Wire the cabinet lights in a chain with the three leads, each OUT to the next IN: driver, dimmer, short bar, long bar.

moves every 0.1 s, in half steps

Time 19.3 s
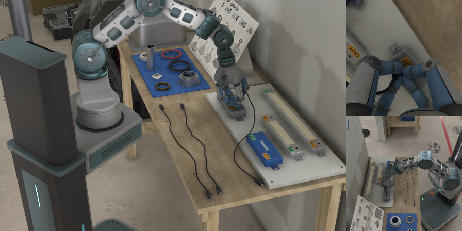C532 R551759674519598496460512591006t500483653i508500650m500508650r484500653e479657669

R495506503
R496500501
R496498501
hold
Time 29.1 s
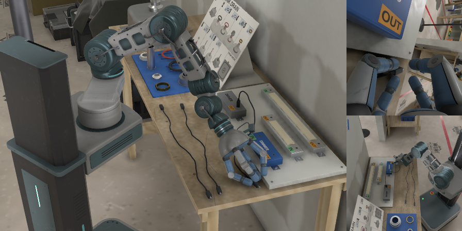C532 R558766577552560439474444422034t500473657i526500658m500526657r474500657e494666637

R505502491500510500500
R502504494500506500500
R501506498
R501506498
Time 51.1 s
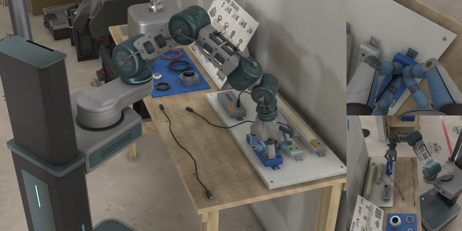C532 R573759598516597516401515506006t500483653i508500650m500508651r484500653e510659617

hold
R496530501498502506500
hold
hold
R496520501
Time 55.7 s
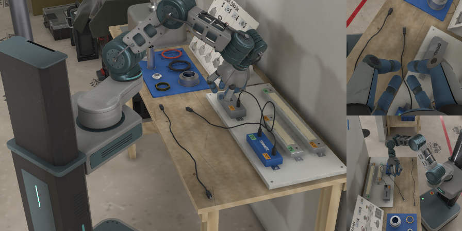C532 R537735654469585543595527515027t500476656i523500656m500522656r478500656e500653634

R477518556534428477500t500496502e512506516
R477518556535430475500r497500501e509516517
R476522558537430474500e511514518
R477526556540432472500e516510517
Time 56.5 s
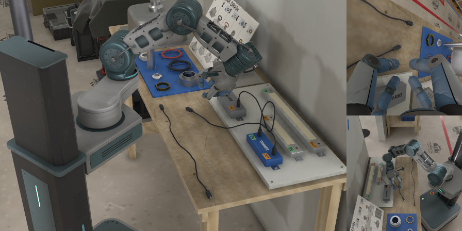C532 R527747678453573550534463586033t500474658i526500658m500526657r474500657e506661642

R482556540534454477500
R485554529521474485500e509534513
R491544516
R496526505
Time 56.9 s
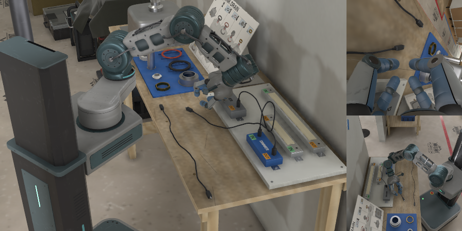C532 R524757683451570551516450585033t500474658i526500658m500526657r474500657e508670644

R500508500498500499500
hold
hold
hold
hold
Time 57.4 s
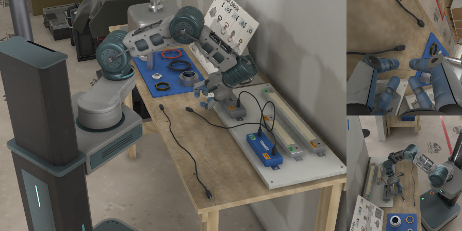C532 R524758683451571551516450585033t500474658i526500658m500526657r474500657e508670645

R482504505503500503500
R464510508507500506500
R452518508510500509500
R452524508513500512500
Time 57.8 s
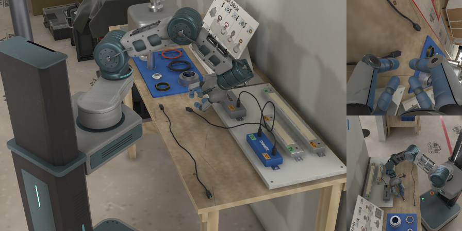C532 R518760685448567554518447583033t500474658i526500658m500526657r474500657e506671644

R460530507511502512500
R474534505507500506500
R484530504503500503500
R494524500
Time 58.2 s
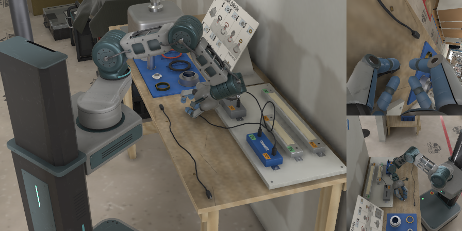C532 R511766686445560558521443579033t500474658i526500658m500526657r474500657e507677643

R498514499
hold
hold
R502506499t500498501i499500500
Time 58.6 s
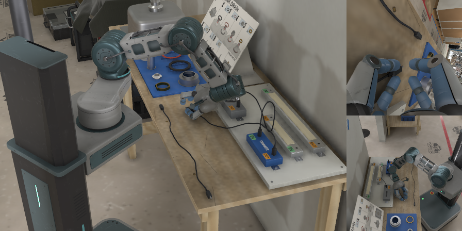C532 R511767686445560558522443579030t500476657i526500658m500526657r476500656e507678643

R504508499t500507497i485500494m500487494r512500495
R504508499t500519490i467500481m500469482r529500483
Rt500529481i456500466m500456467r542500468
Ri467500472m500467473
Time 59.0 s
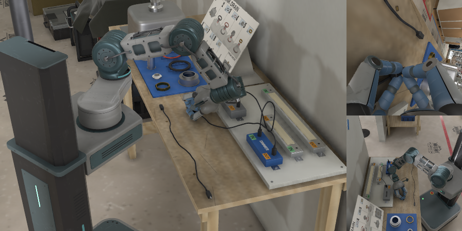C532 R511769686445560558522443579007t500482654i508500649m500509649r484500653e508679642

Rt500521487i478500483m500477483r531500478
Rt500515492i485500490m500484490r524500485
Rt500510495i492500495m500491495r517500491
Rt500510496i492500496m500492496r515500492e508488502
Ri492500495r516500491
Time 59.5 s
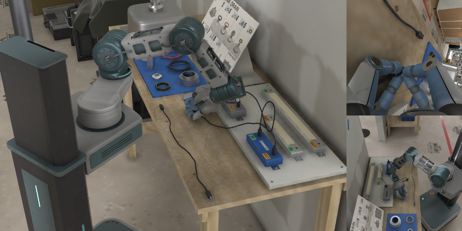C532 R511768686445560558522443579010t500481655i509500651m500510651r483500654e508678642

hold
hold
hold
Rt500511494
Rr516499491e571438488
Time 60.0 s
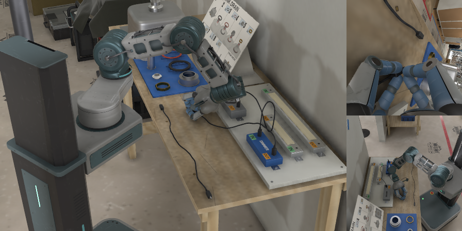C532 R511768686445560558522443580010t500482655i509500651m500510651r483500654e509677642

Rr516499491e582430485
Rt500512494i489500493m500488493r519499489e565444480
Rt500515492i484500489m500483489r524499485e540472485
Rm500484489r524499485e528484490
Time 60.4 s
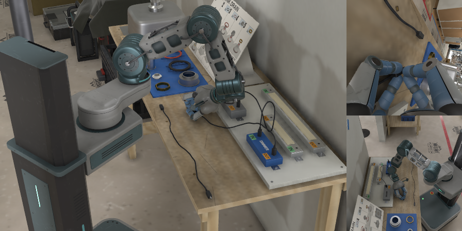C532 R511768686445560558522443579009t500482654i509500651m500510651r483500654e522667639

R502494501t500510495i491500495m500491495r516499491e519484491
R502476499r516499491e504478495
R503454497498500499500r516499491
R506434493497500497500i491500494r517499491
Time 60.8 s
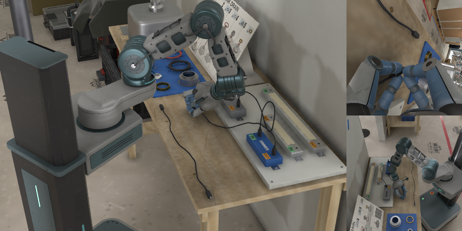C532 R512764686445561557521444580009t500482654i509500651m500510651r483500654e523662638

R517416486492500493500t500512494i489500493m500489493r518499490
R528402475484500489500t500515491i484500488m500484488r524499485
R539398466477500487500t500519488i479500484m500479484r529499480
R553406457474500484500t500522486i476500480m500475481r533499476
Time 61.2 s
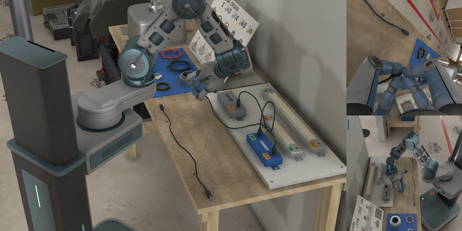C532 R517744680451571550518452586008t500482654i508500650m500509650r483500654e508646640

R561418451470500481500t500524484i473500477m500472477r536499471
R566430449471502479500t500527481i470500472m500469472r540499466
R566442447471502479500r539499467
R569454444471502479500t500526482i470500473m500469473r539499467
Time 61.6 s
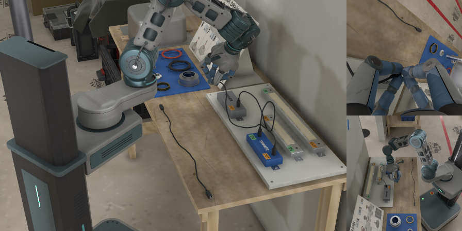C532 R531729669464587534513469594007t500483653i507500650m500509650r484500654e498638641

R571464444471502479500r539499467
R571470444471502479500
R572476442470502476500
R572484442470502476500
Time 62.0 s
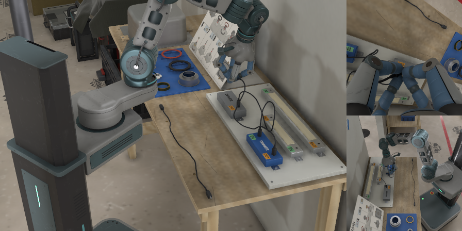C532 R547723656479597515511487599007t500483653i507500650m500509650r484500654e494637644

R571488444470502476500
R571494444470504474500
R572500442468504474500
R572506442468502474500
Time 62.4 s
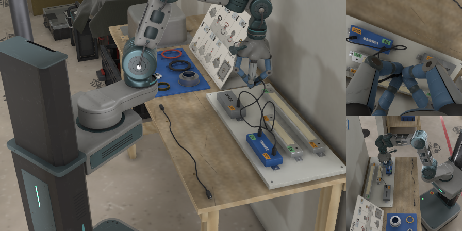C532 R562721643496600495513506599007t500483653i507500650m500509650r484500654e495637646

R572514442468502474500
R569520444470502474500
R569528444471502472500e530520519
R569536445471502472500r539499467e532524518
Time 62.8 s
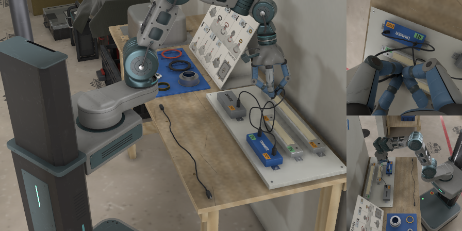C532 R578725631514596474518523596007t500483653i507500650m500509650r484500654e502640649

R564546448471502472500r539499467
R562560448471502472500r539499467
R556570454473502473500r539499467
R543578467477502479500r539499467
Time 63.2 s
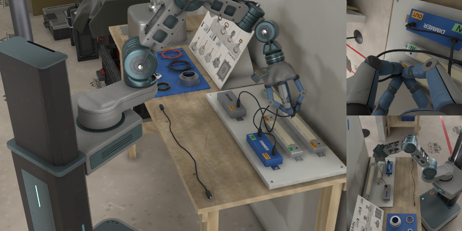C532 R591736619530585456525537589007t500483653i507500650m500509650r484500654e511647651

R528576477484500485500r539499467
R514566488490498491500r539499467
R506548495r539499467
R502524501r539498466
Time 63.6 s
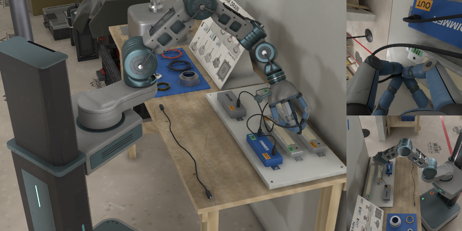C532 R595749616536579450528542586007t500483653i507500650m500509650r484500654e518654652

R500508500t500523485i474500478m500473478r536498472
Rt500518489i480500485m500479484r529498479
Rt500513493i487500491m500486491r523498486
R500504500t500509496i493500496m500492496r516498491e506494500
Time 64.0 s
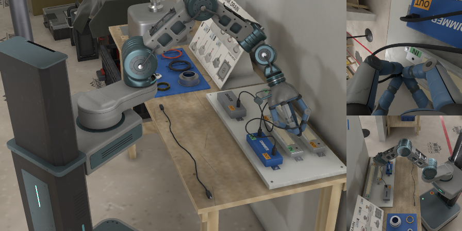C532 R595750616536579450528542586008t500482654i508500650m500509650r483500654e519654652

R497516495m500492495r516498491
R494528492502500499500i492500495r517498491
R494532492m500491494r517498490
R497526495r517498490
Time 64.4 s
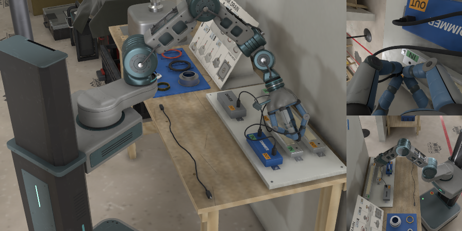C532 R594755615536579450528541587010t500481654i509500651m500510651r483500654e521655652

R499524498r517497490
R498520499502500501500r517497490
R500514500503500503500r517497490
R501510498510500507500r517497490
